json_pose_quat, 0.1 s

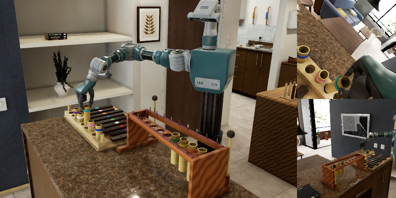R 456 -507 157, 0 0 -100, 97 -25 0, 15, tips 15 25 124, 15 66 125, 6 44 67, -9 40 60, -21 39 54. Base. Camera 1519 431 663, -83 -45 -32, -48 88 1
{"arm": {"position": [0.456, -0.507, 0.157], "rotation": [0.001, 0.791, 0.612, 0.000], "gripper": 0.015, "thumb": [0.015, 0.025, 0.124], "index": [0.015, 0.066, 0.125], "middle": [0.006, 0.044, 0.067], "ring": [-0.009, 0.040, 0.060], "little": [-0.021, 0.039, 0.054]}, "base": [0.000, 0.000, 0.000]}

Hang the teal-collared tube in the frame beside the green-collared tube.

{"arm": {"position": [0.456, -0.506, 0.169], "rotation": [0.001, 0.790, 0.613, 0.000], "gripper": 0.000, "thumb": [0.016, 0.038, 0.121], "index": [0.017, 0.054, 0.122], "middle": [0.006, 0.044, 0.065], "ring": [-0.010, 0.040, 0.058], "little": [-0.021, 0.040, 0.052]}}
